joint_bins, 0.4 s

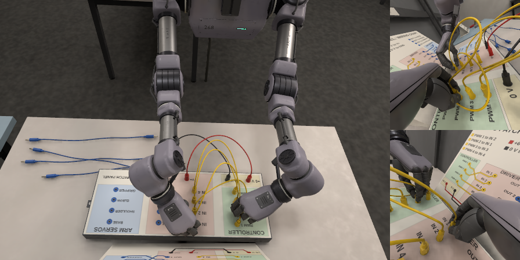R joints 62 -4 39 30 -73 -22, 734 -108 66, -14 29 -95, 86 51 3, 4, tips 15 37 124, 21 57 126, 5 55 125, -11 49 122, -29 50 109. L joints 60 -9 43 40 -81 -55, 698 32 63, -2 -24 -97, -42 88 -21, 0, tips 16 -43 122, 22 -61 126, 5 -45 120, -12 -43 56, -28 -40 51. Torso joints 353. Base. Camera 996 -133 839, -61 3 -79, -1 100 4

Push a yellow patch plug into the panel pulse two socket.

130 128 124 128 129 127 16 124 110 136 129 145 136 128 133 130 128 129 128 128 129 128 130 128 125 128 129 127 52 125 159 139 130 108 134 128 108 134 128 131 136 129 130 134 128 128 128 128
